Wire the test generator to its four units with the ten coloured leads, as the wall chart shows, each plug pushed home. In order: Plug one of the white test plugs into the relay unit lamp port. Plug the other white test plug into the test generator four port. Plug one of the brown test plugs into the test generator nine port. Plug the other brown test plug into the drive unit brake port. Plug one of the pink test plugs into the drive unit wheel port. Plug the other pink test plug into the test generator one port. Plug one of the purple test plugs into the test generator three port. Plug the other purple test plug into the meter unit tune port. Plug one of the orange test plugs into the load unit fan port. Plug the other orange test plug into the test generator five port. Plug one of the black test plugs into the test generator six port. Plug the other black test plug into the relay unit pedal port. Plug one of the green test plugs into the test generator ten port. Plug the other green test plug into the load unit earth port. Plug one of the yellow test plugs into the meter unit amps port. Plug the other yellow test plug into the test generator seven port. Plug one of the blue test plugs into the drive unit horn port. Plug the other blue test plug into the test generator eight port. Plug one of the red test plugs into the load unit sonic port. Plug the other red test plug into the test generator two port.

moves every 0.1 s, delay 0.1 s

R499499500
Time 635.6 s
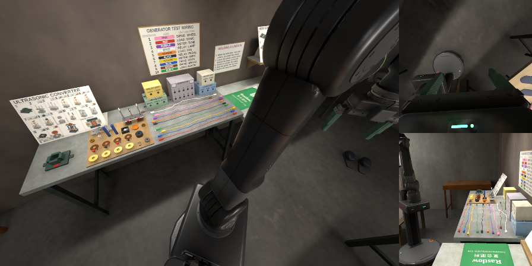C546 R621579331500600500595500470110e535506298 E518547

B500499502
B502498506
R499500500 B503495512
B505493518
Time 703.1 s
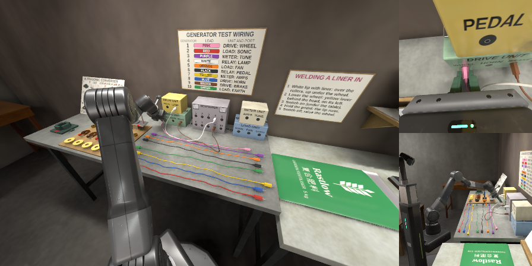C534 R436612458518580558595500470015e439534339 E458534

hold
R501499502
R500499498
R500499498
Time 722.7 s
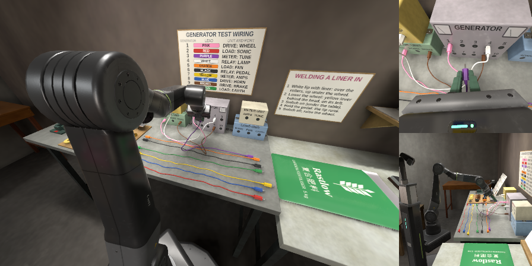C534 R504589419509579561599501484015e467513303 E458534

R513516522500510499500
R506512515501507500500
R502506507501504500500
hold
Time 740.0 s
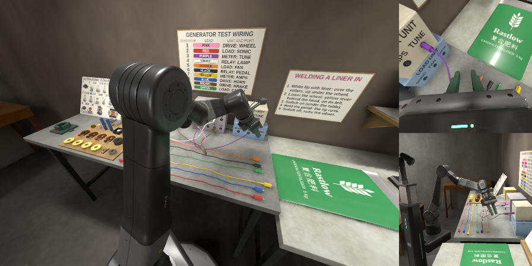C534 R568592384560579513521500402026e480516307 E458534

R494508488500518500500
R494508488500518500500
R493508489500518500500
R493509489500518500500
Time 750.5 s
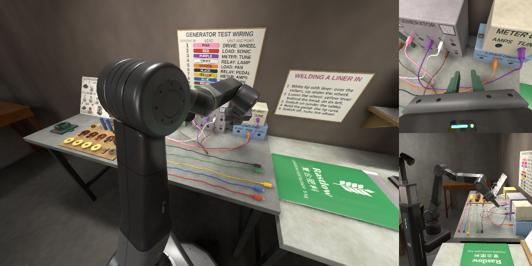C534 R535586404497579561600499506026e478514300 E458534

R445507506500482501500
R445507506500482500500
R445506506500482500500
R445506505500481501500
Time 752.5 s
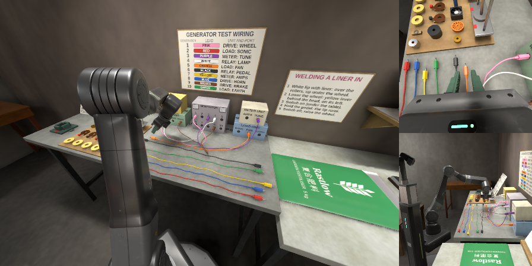C534 R432607415442579520532500595026e458520319 E458534

hold
hold
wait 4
R500499498
hold
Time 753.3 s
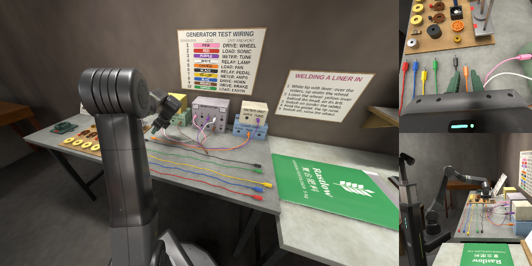C534 R432607415442579520533500595026e458519319 E458534

hold
hold
R495506500
R490514502
R490521502
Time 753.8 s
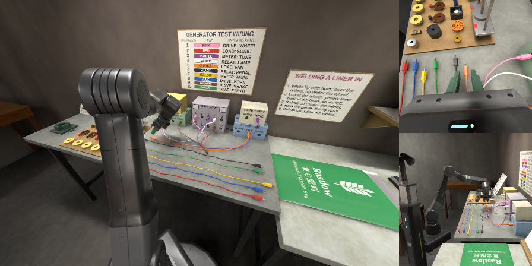C534 R430609415442579520533500595026e457520321 E458534

R492524502
R495521500500501500500
R498515499
R500507499
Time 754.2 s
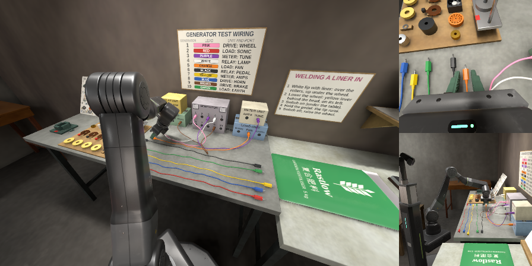C534 R428619416442579520533500594026e456523325 E458534

hold
hold
R500499498500500500474
hold
R500499499
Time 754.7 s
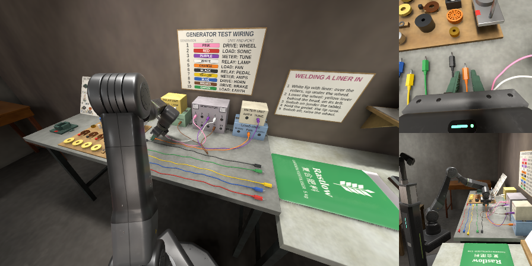C534 R428620416442579520533500594026e456523325 E458534

hold
hold
hold
R500497499
R502489498
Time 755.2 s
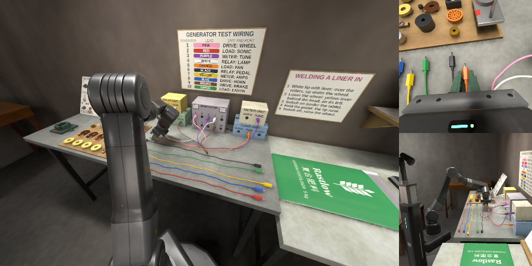C534 R428620416442579520533500594015e456523325 E458534

R507481497500503500500
R518476495500508500500
R528474493501512500500
R537472492501515500500
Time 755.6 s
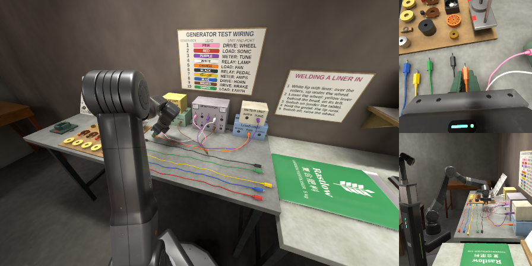C534 R433612415443579525541500591015e459519317 E458534

R541472492500517499500
R543474493500518499500
R543475494500518500500
R543478494500518500500
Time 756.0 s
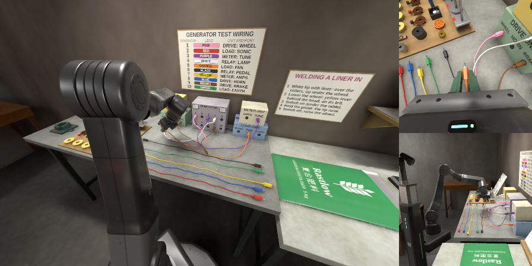C534 R451600413452579539563500578015e463514305 E458534

R543480495500518499500
R543482496500518500500
R544484497500518500500
R544486498500518499500
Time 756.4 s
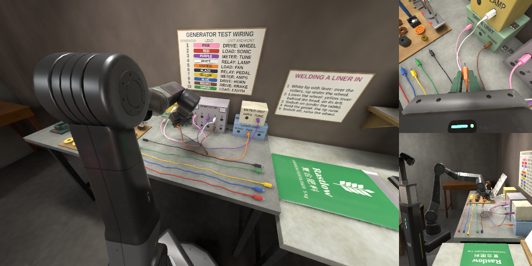C534 R471592411464578550582500558015e465512298 E458534

R544488499500518499500
R545491500500518500500
R546493500500518500500
R545495501500518499500
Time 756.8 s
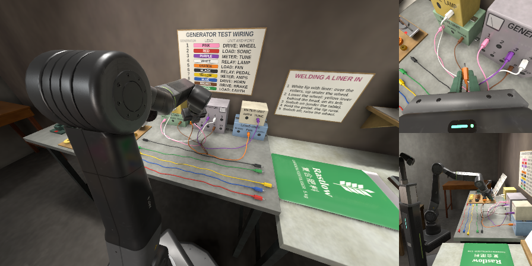C534 R491588411479579558594501533015e467511296 E458534

R545497502500518499500
R546500503500518500500
R546502504500518500500
R544504505500518499500
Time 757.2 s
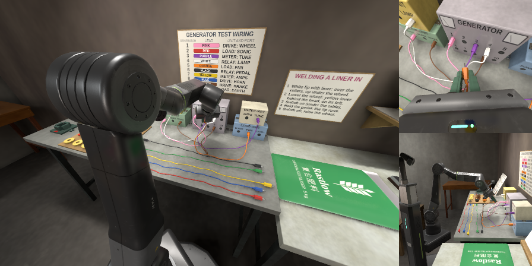C534 R514587413497579561600501503015e471513300 E458534

R540507506500517499500
R530512512500517499500
R520516517500516499500
R510515517501512499500
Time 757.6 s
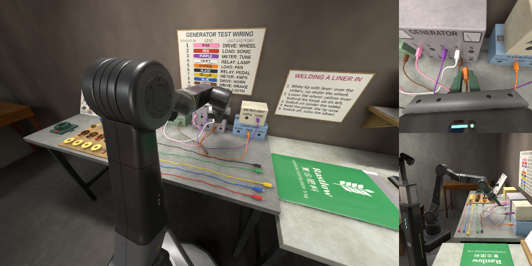C534 R528592418513579559598500478015e474516308 E458534

R505511512501508500500
R501505505
R500501501500501500500
hold
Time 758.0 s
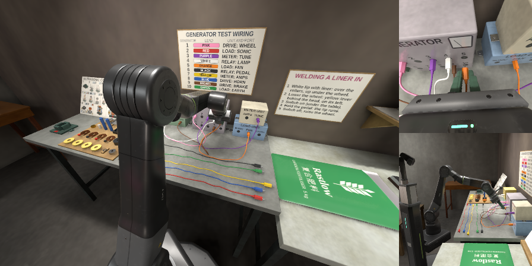C534 R529595421518579559596500471015e475517312 E458534

hold
R499499499
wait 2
R501500503
R502500508
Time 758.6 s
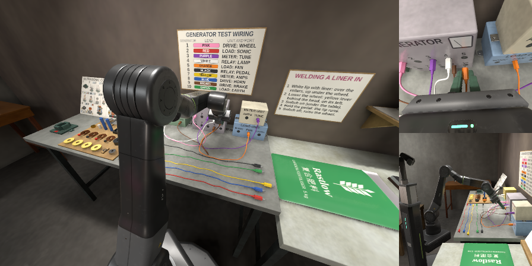C534 R530596423518579559596500471015e475517312 E458534

R503500508
R502498507
R502499506
R502499507
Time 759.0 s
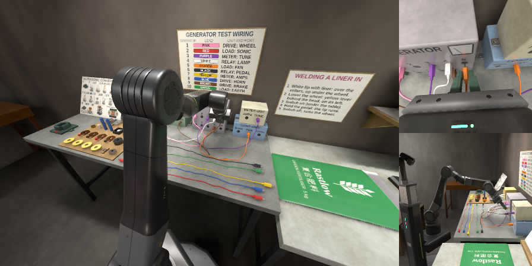C534 R531595426518579559596500471015e476519315 E458534

R502499508
R503500510
R503500509
R503500510
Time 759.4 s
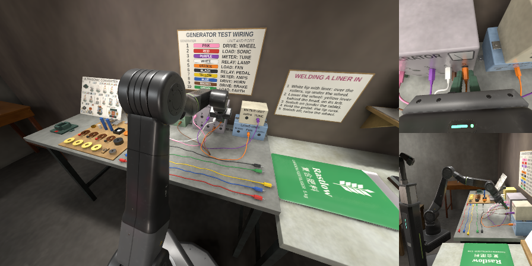C534 R532595429517580558596500471015e477520318 E458534

hold
hold
R500500502
R499500498
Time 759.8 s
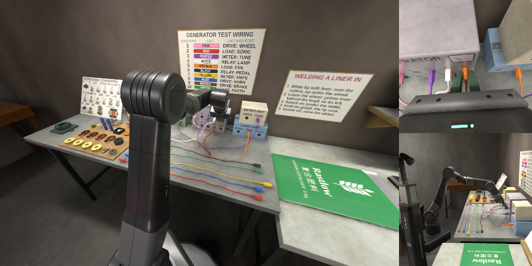C534 R531596429518579558596500471015e477520318 E458534

hold
R499499498
hold
hold
R499499498500500500511
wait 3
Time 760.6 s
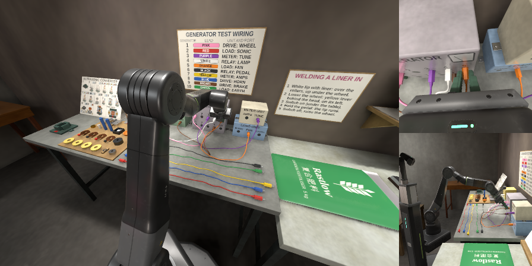C534 R531596428518579559596500471015e477520317 E458534

hold
hold
R499495496
R497488491
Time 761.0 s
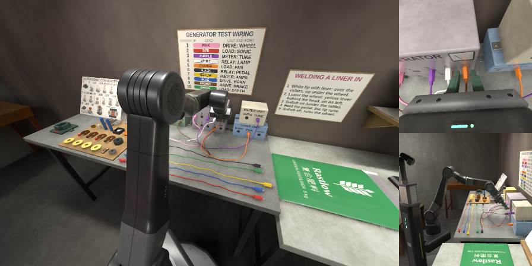C534 R531595427518579559596500471026e476519316 E458534

R496481485500501500500
R496478481500502500500
R499482480500504500500
R503491481500509500500
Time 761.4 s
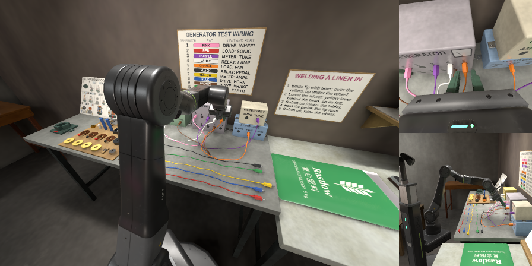C534 R530587420520579558595500468026e474516309 E458534

R508499481500513500500
R511503479500516499500
R512504477500517499500
R512505477500517500500
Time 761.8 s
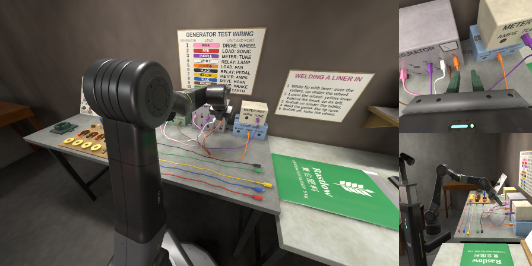C534 R535588411533579552585500447026e472514304 E458534

R513505477500518500500
R513505477500518500500
R512505477500518500500
R512505477500518500500
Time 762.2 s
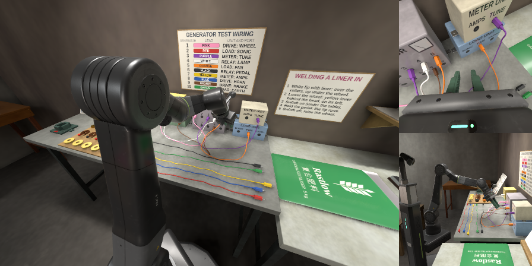C534 R541590402545579542568500426026e471513302 E458534

R513505477500518499500
R513505477500518500500
R512505477500518500500
R511505476500518500500
